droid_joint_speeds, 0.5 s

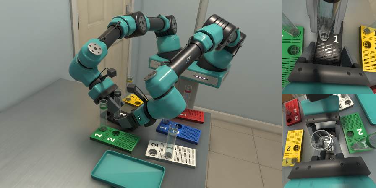R joints -8 79 28 34 77 84, 827 5 65, -8 79 -61, 99 11 0, 24. L joints -4 72 46 34 64 78, 809 51 22, 0 -77 -64, -100 0 0, 74. Camera 1372 399 484, -77 -43 -47, -52 85 8

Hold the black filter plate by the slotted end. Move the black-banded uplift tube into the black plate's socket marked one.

[0.01, 0.04, -0.01, 0.00, -0.02, -0.02, 0.99, 0.00, 0.00, 0.00, 0.00, 0.00, 0.00, 0.32]
